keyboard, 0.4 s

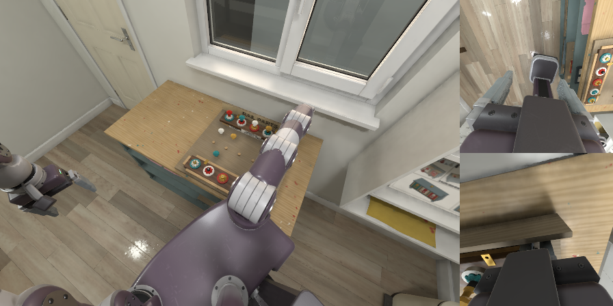R 367 814 624, 1 100 4, 87 1 -49, 16. L -453 489 157, 0 100 0, 73 0 68, 94. Base. Head -43 57. Camera 849, 0 84 54, 100 0 0

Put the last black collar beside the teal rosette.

R> d1 r3 s1 x6 L> r3
